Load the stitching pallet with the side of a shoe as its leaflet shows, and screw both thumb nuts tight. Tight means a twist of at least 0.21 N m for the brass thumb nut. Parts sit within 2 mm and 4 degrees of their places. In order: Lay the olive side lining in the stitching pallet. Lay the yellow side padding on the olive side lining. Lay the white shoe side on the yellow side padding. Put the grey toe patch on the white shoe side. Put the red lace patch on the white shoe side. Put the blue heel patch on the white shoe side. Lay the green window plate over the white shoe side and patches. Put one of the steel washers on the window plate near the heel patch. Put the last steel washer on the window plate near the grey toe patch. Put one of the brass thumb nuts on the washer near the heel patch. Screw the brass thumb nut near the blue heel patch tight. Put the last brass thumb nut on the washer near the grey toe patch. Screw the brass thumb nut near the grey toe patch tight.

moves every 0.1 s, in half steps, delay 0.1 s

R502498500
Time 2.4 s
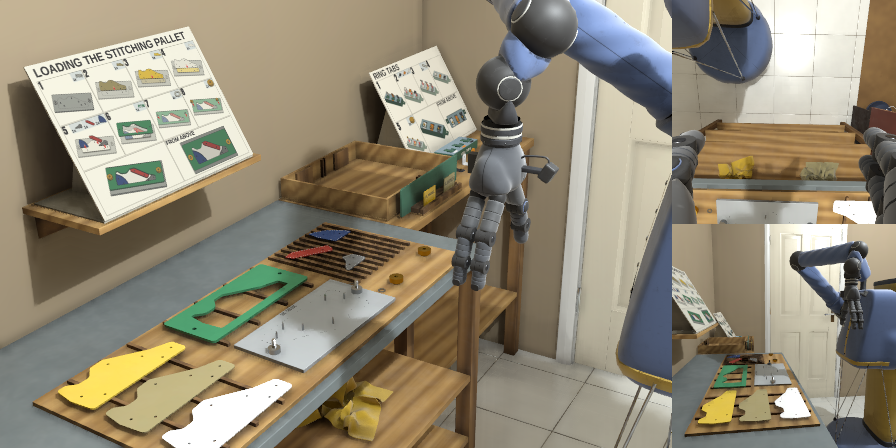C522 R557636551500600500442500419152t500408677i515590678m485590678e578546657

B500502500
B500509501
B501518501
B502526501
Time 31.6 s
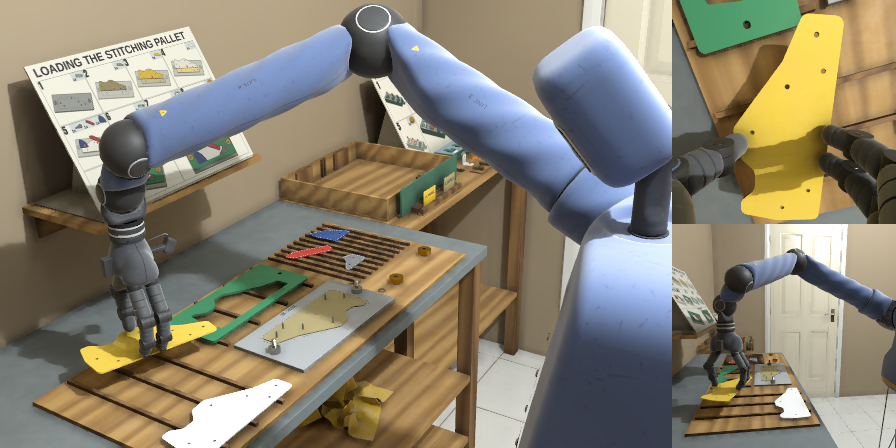C522 R411681578500600499554500416072t500452677i515547678m485547679e514563600

R584498539501586498500e560520576
R583498537500586498500e562522573
R584500539500586498500e565524568
R584500539500586498500e566526564
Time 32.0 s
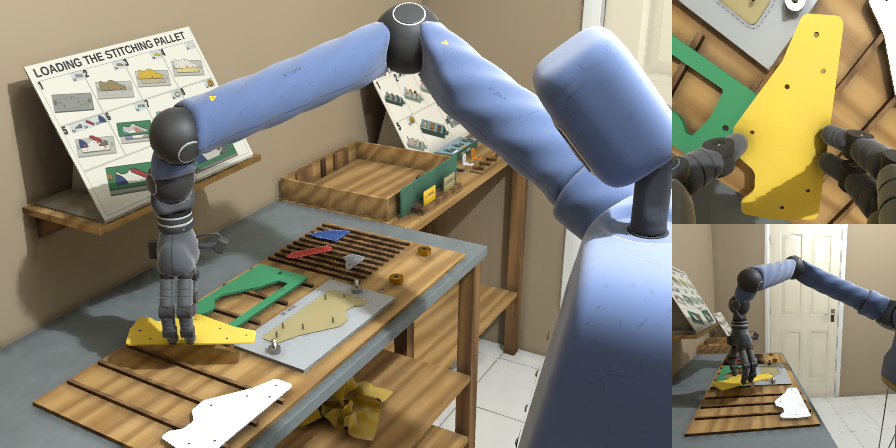C522 R430681587499600500490500400072t500452677i515547678m485547678e530565618

R584498539500588498500e567524562
R584498539500588498500e569500546
R584498539500586498500e572484533
R582496537500586498500e573478527
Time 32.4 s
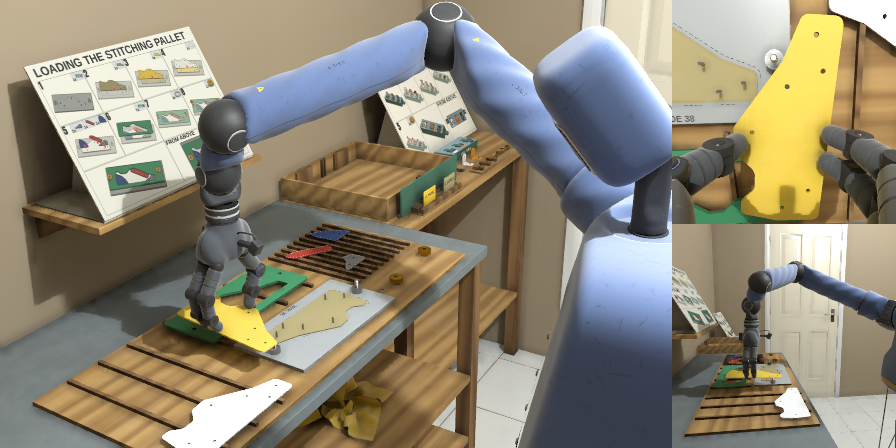C522 R448681596499600500430500428072t500452677i515547678m485547678e546568631

R582498539500586498500e576492532
R584498541500586498500e579514542
R584498541500586498500e582526546
R580498538500584500500e579512534
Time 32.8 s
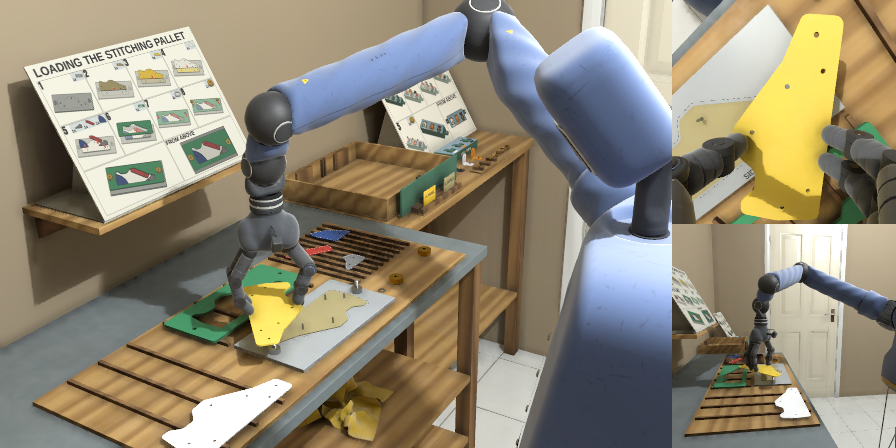C522 R467681606499600500401499487072t500452677i515547678m485547678e565566639

R577498534500580498500e573494519
R565500527500570498500e562498515
R550506520500556498500e548514519
R533508516500540498500
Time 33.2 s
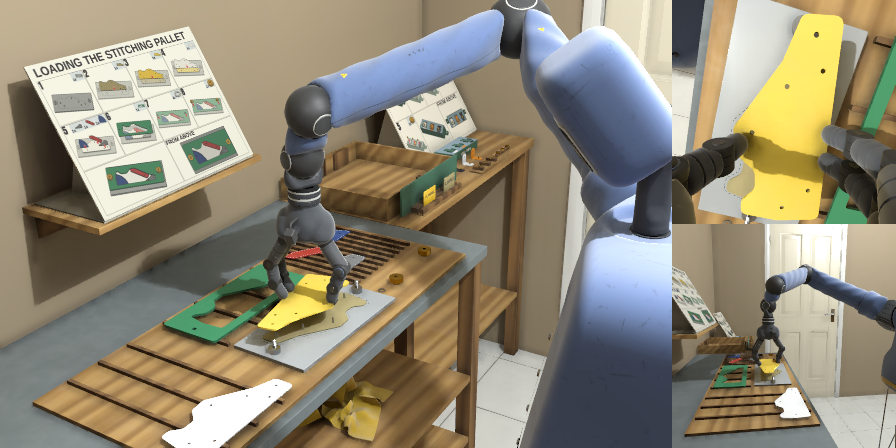C522 R482681613499600500409499542072t500452677i515547678m485547678e582566645

R521508509502526500500
R511504501502512500500
hold
hold
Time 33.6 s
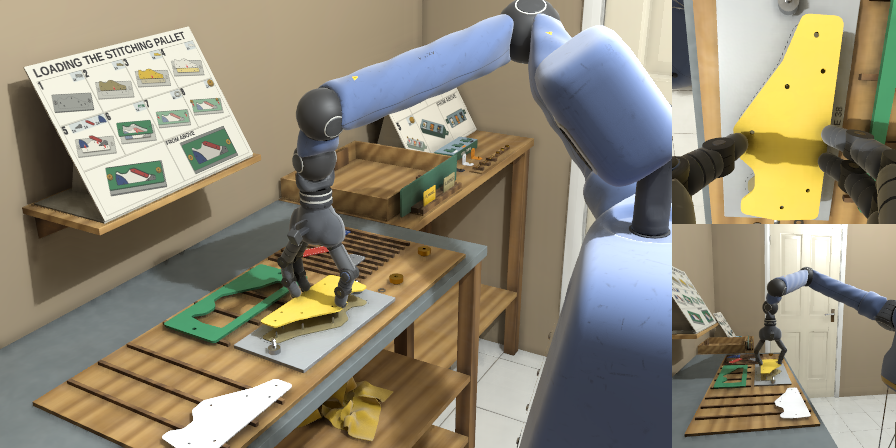C522 R486683615500600500418499557072t500452677i515547678m485547678e587569647

R500496498
R500498498
R500508498
R501520498
R501520498
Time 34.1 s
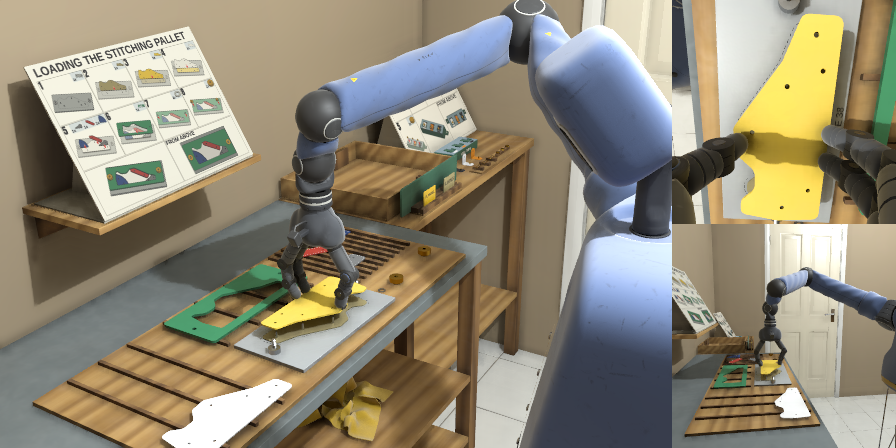C522 R486685615500600500418500557072t500452677i515547678m485547678e586570647

R501514498
R501510496
R501510496
R500508498
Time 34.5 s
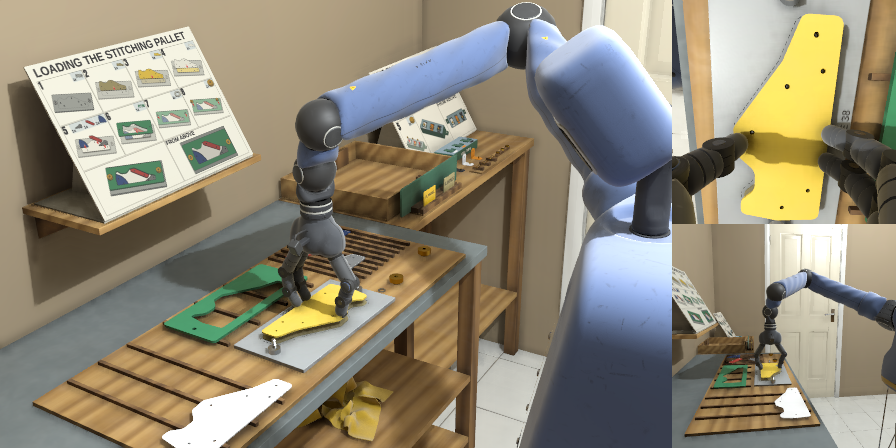C522 R486689615500600500418500557072t500452677i515547678m485547678e585572648

R500508498
Re502504501
hold
hold
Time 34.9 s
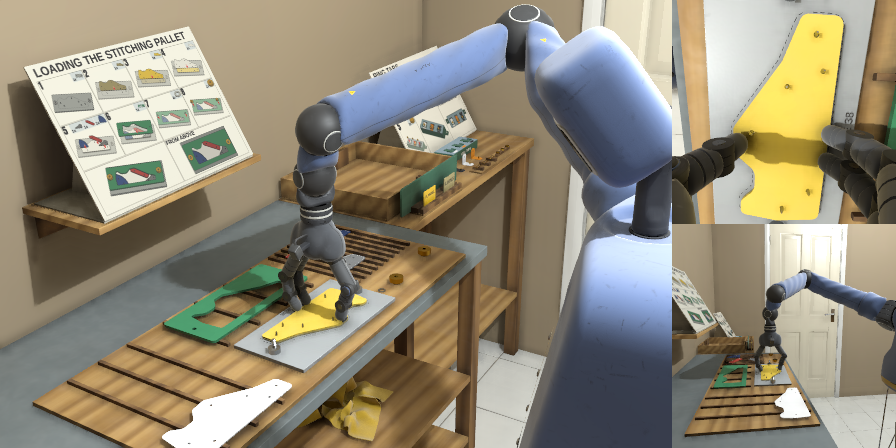C522 R486691615500600500418500557072t500452677i515547678m485547678e585573648

R500496498
Ri500489498
R501498498t500511499i500492499m500492499
R501500498t500502500i500499500m500499500
Rt500497500i500503500m500503500
Rt500496500i500504500m500504500
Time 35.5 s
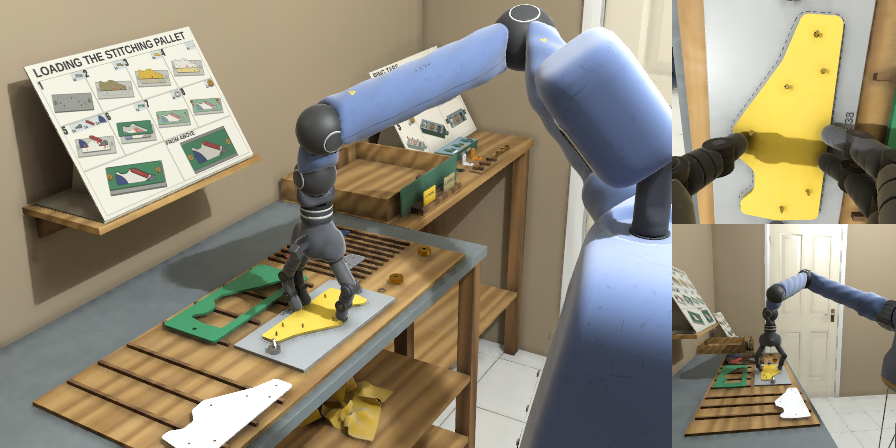C522 R486691615500600500418500557072t500452677i515547678m485547678e585573648

hold
hold
R499472496500498500500
R496452493500492500500t500499500i500502500m500502500
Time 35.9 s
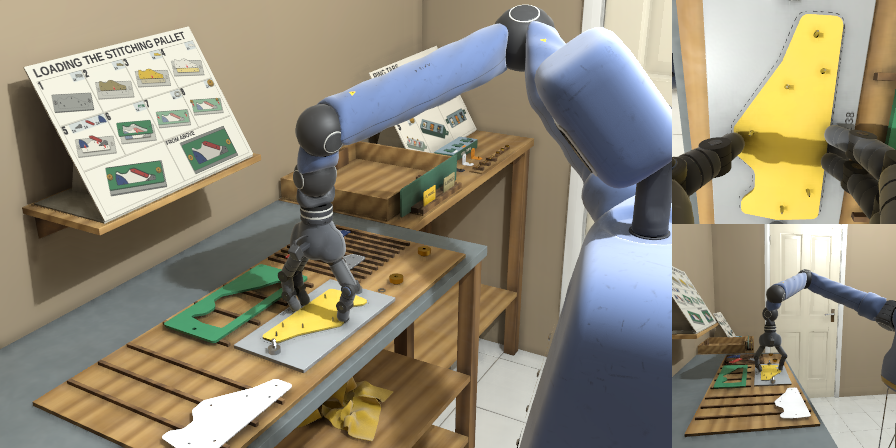C522 R486691615500600500418500557079t500448677i515550678m485550678e585573648

R486450468500466500500e488468484
R475466442500436500500t500499500i500501500e463464476
R465482424500418500500e446470472
R461496419500408500500e437478470
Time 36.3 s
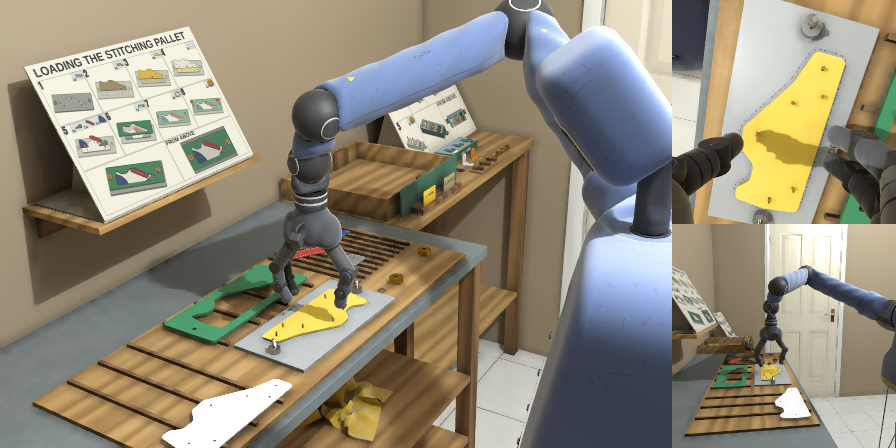C522 R483682609499600500406499533082t500448677i515551678m485552678e582566645

R461502417500404500500e432480468
R463502417500406500500e434482467
R463502417500406500500e434484465
R461502417498404500500e433484461
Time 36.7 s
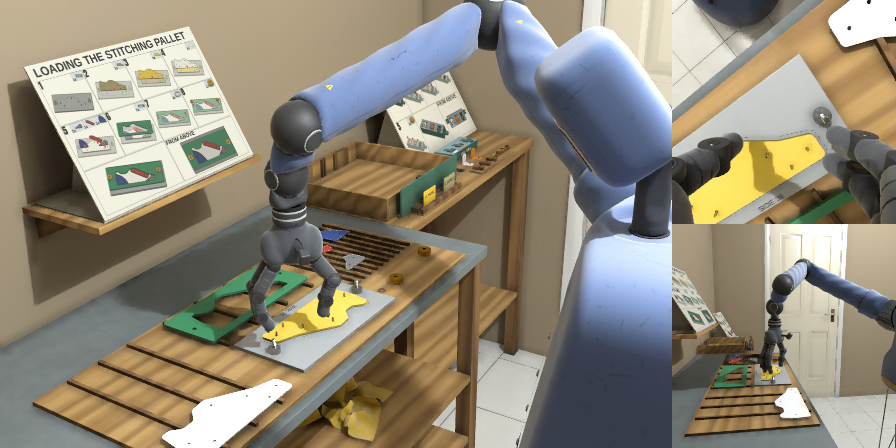C522 R474683591500600501407500463082t500447677i515551678m485552678e567560637

R461502417498404500500e436482458
R461502417498406500500e435484454
R461500417500406500500e436484452
R460502415500404502500e435484448
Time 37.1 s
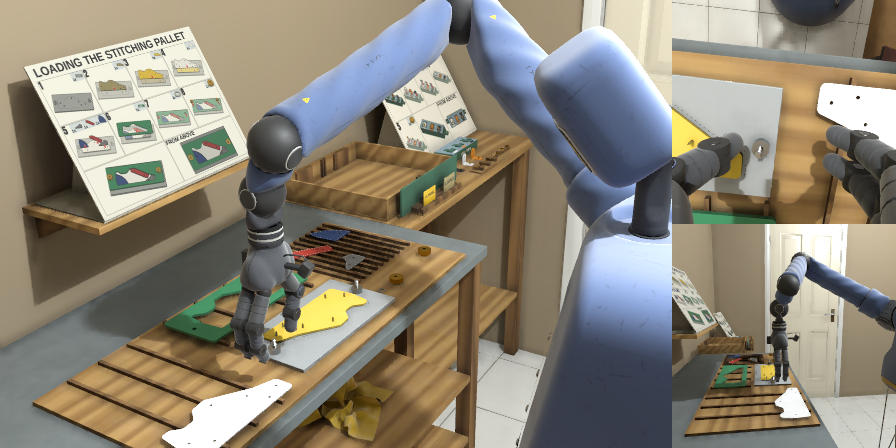C522 R466684573501600500457500410082t500447677i515551678m485552678e551555626

R462502415498406500500e439484447
R463502419498406500500e441484445
R464502420498408500500e445486444
R464502422498412500500e449488443
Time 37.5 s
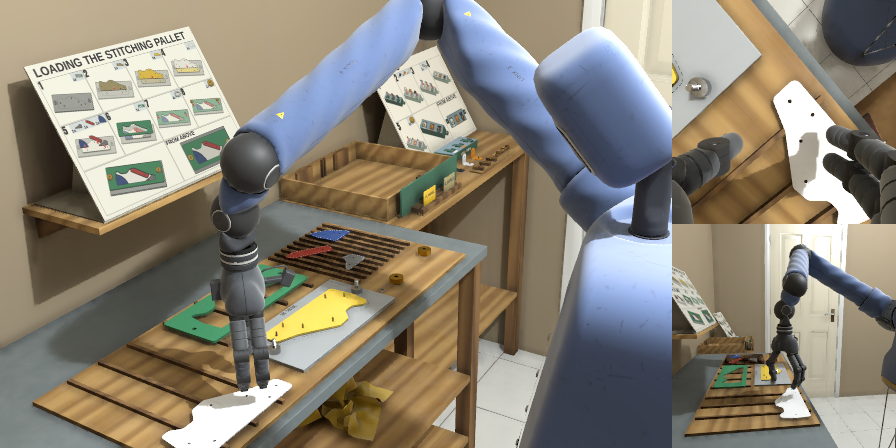C522 R457685555501600500528500404082t500447677i515551678m485552678e537550613

R469502436499426502500e458490449
R477500448499442502500
R484498463499458502500
R490498476498474500500
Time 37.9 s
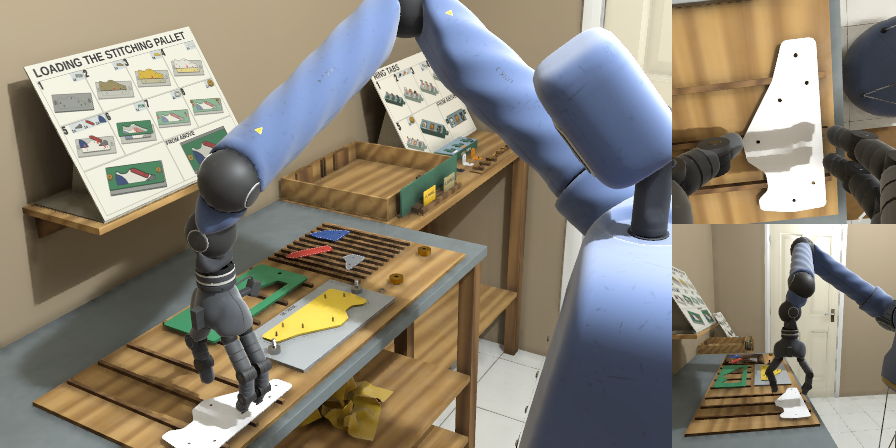C522 R450686540501600500576499435082t500447677i515551678m485552678e527547600

R495498489500488500500
R499498494
hold
hold
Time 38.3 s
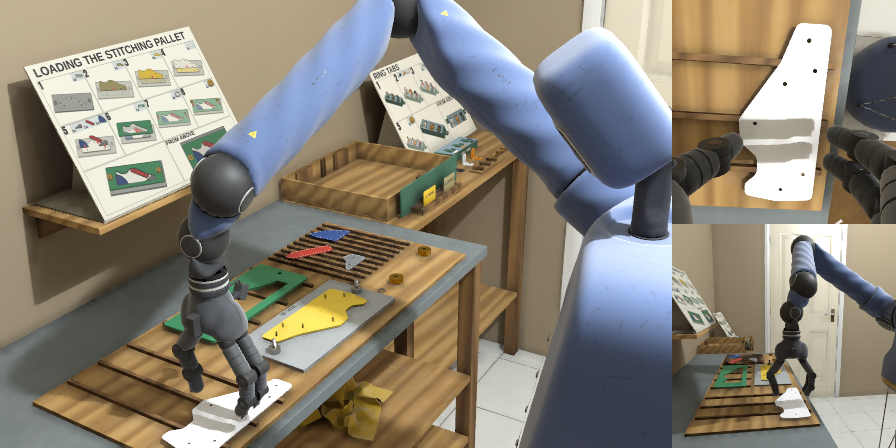C522 R448686537501600500584499445082t500447677i515551678m485552678e525546597

R500512500
R500526502
R500526500
R501518498
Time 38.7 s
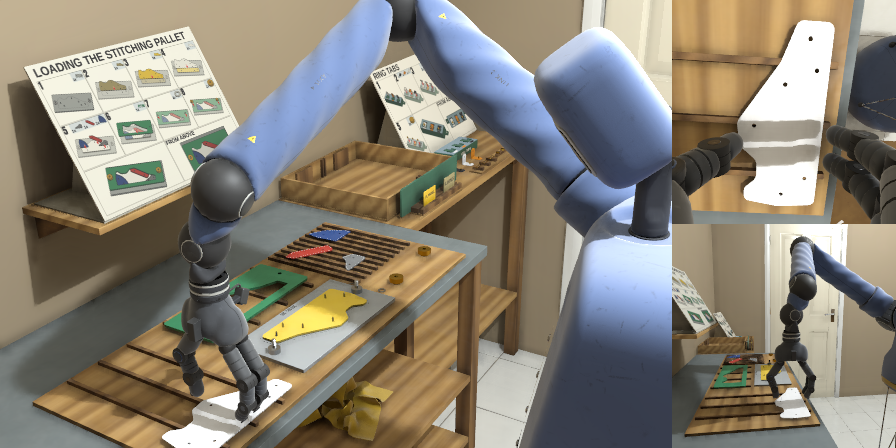C522 R448689538501600500584499445082t500447677i515551678m485552678e524548598

R501512498
R500508498t500504500i500496500m500496500e494506500
R500504498t500505500i500495500m500495500e496502501
R501502498t500505500e499504502
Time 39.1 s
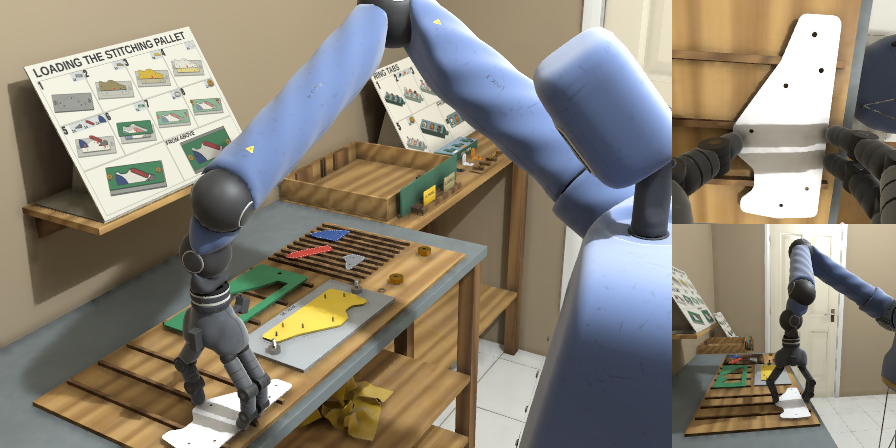C522 R448692538501600500584499445081t500448677i515551678m485551678e522550598

Rt500505500i500495500m500495500
Rt500505500i500495500m500495500
Rt500499500i500495500m500495500
Rt500504499i500497499m500497499
